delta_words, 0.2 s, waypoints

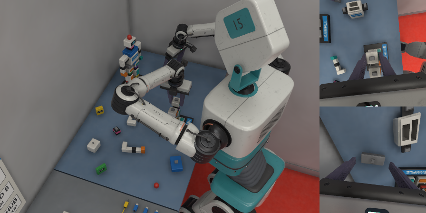R 75 1330 1473, -16 98 13, -65 0 -76, 112. L 85 1231 1117, 7 98 20, 94 0 -33, 40. Base. Camera 1389, 0 75 66, 100 -1 0

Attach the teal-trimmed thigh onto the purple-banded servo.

R left 4 down 21 away 2 L down 10 near 1 close 10 B500500500
